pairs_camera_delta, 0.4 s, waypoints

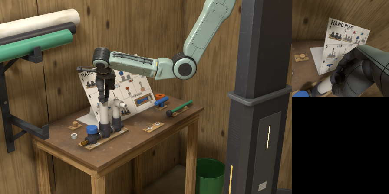R -193 0 2034, 0 92 40, 7 -40 92, 36, tips 19 28 149, 30 83 150, 8 82 150, -14 51 67. Base. Camera 1801, 0 -92 -40

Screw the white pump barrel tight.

position x=-1 y=+0 z=+1 rotation rx=+0.1 ry=+8.9 rz=+3.7 grip=-15 thumb thumb_x=+4 thumb_y=+15 thumb_z=-3 index index_x=-1 index_y=-8 index_z=-2 middle middle_x=+0 middle_y=-6 middle_z=-2 ring ring_x=+0 ring_y=+0 ring_z=+0 | base forward=+0 left=+0 turn_left=+0.0
